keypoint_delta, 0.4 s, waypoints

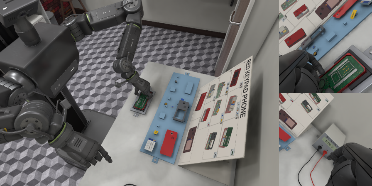R -170 521 188, 0 100 0, 93 0 -37, 61, tips 13 -11 103, 13 89 104, 5 37 63, -9 34 56, -18 33 50. L -36 738 550, -1 100 0, -92 0 40, 18, tips 13 -18 90, 14 -61 91, 5 -36 62, -8 -34 55, -18 -33 50. Camera 760, -6 78 62, 100 7 0

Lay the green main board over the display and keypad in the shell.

R500500500496500501504500498t500500500i500500500m500500500r500500500l500500500 L500500500504500498496500502t501498500i500504500m500499500r500500501l500500500
